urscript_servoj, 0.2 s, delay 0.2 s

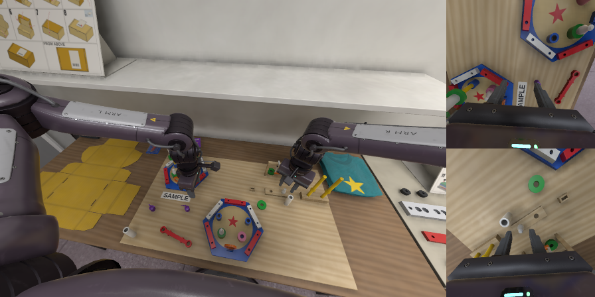R joints 110 38 -126 104 -64 10 2, 474 -195 78, 0 0 -100, 49 87 0, 37. L joints 111 42 -120 121 -69 5 75, 399 166 100, 0 0 -100, -100 0 0, 58. Torso joints 689. Base. Camera 135 13 621, 68 11 -73, 16 -99 0
servoj([1.9176, 0.6699, -2.1947, 1.8101, -1.1164, 0.1695, 0.0404]) # right
rq_move(170) # right
servoj([1.9393, 0.7375, -2.0938, 2.1065, -1.2040, 0.0952, 1.3177]) # left
rq_move(121) # left
set_torso([0.689])
set_base([0.000, 0.000, 0.0000])

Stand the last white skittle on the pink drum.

servoj([1.8974, 0.6651, -2.1981, 1.8007, -1.1037, 0.1558, 0.0377]) # right
